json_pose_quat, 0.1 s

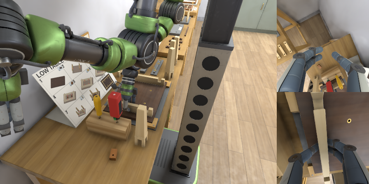R 204 175 806, 0 -8 -100, 0 -100 8, 12, tips 0 -15 145, 12 14 146, -12 14 146. L 297 626 1116, 16 20 -97, 85 -53 3, 24, tips 0 32 145, 12 -8 146, -12 -8 146. Base. Camera -54 781 1413, 26 -75 -61, -94 -33 0
{"right": {"position": [0.204, 0.175, 0.806], "rotation": [0.039, 0.999, 0.001, -0.001], "gripper": 0.012, "thumb": [0.000, -0.015, 0.145], "index": [0.012, 0.014, 0.146], "middle": [-0.012, 0.014, 0.146]}, "left": {"position": [0.297, 0.626, 1.116], "rotation": [0.048, -0.867, -0.481, -0.117], "gripper": 0.024, "thumb": [0.000, 0.032, 0.145], "index": [0.012, -0.008, 0.146], "middle": [-0.012, -0.008, 0.146]}, "base": [0.000, 0.000, 0.000]}

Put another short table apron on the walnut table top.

{"right": {"position": [0.204, 0.176, 0.806], "rotation": [0.038, 0.999, 0.000, -0.001], "gripper": 0.016, "thumb": [0.000, -0.017, 0.145], "index": [0.012, 0.017, 0.146], "middle": [-0.012, 0.017, 0.146]}, "left": {"gripper": 0.023, "index": [0.012, -0.009, 0.147], "middle": [-0.012, -0.009, 0.147]}}
